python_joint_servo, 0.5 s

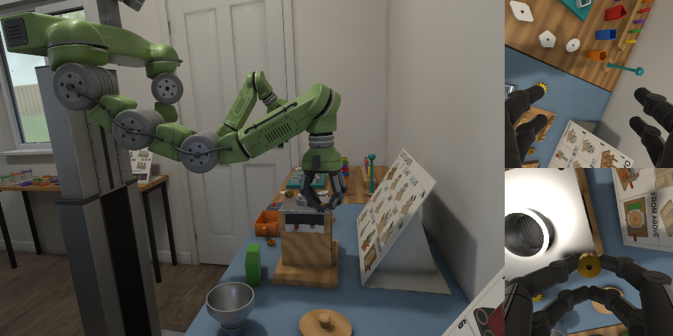R joints -8 49 6 61 114 154 136, 654 -119 194, 0 0 -100, 97 -24 0, 18, tips 18 -16 145, 18 18 146, -18 5 141, -18 -5 141. L joints 29 -7 65 88 125 142 -56, 513 432 327, 52 27 -81, 72 38 58, 98, tips 19 57 147, 18 -57 147, -18 -57 147, -18 57 147. Torso joints 742. Base. Camera 698 -873 466, -27 94 -21, 96 26 -8
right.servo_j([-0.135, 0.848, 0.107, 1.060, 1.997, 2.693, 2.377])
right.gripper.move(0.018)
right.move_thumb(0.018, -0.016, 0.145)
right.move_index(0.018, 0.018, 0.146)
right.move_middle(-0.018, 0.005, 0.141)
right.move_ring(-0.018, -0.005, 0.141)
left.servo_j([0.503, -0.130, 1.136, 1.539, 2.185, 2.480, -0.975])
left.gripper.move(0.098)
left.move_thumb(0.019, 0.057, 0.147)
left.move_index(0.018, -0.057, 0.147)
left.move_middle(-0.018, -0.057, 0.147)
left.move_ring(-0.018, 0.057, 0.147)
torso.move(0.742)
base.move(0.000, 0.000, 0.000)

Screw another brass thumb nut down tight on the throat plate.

right.servo_j([-0.132, 0.849, 0.107, 1.058, 1.994, 2.693, 2.376])
right.gripper.move(0.028)
right.move_thumb(0.018, -0.023, 0.146)
right.move_index(0.018, 0.024, 0.147)
right.move_middle(-0.018, 0.014, 0.143)
right.move_ring(-0.018, -0.014, 0.143)
left.servo_j([0.503, -0.127, 1.134, 1.537, 2.187, 2.479, -0.973])
